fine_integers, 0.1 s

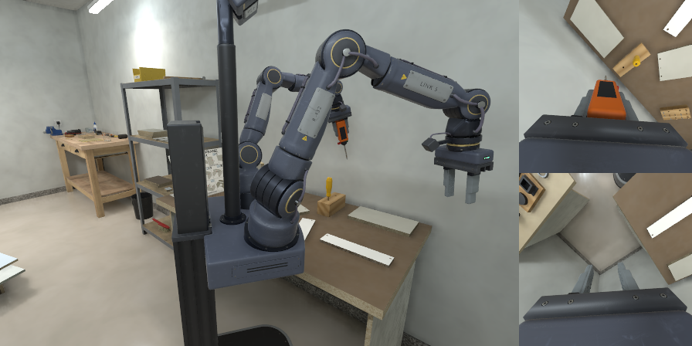R 502 -326 357, 13 -4 -99, 1 100 -4, 45. L 577 358 431, 34 9 -93, -91 29 -30, 42. Base. Camera -138 -804 597, 23 93 -27, 97 -25 -1
50184,-32624,35743,81,30106,-579,4483,57651,35751,43123,-16833,22351,-1886,4178,0,0,0

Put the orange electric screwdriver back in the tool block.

50254,-32591,35722,80,30113,-584,4483,58865,37906,38165,-14861,24930,-1076,3180,2,1,-2
